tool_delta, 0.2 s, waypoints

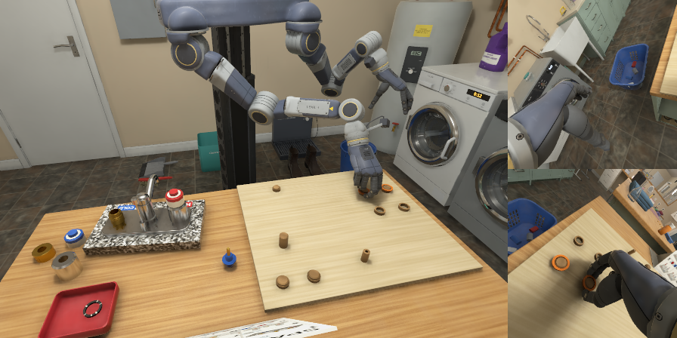R 324 510 654, 0 100 0, 25 0 -97, 30, tips 16 23 125, 23 69 125, 6 68 126, -10 40 66, -21 39 59. L 483 370 952, 0 100 0, -89 0 47, 96, tips 15 12 123, 21 -106 124, 4 -106 125, -13 -107 122, -28 -104 102. Base. Camera 539, -1 55 84, 100 2 0

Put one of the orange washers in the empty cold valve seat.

R500500500500500500499t499501500i500501500m500500500r500500500l500500500 L500500500 B500500500
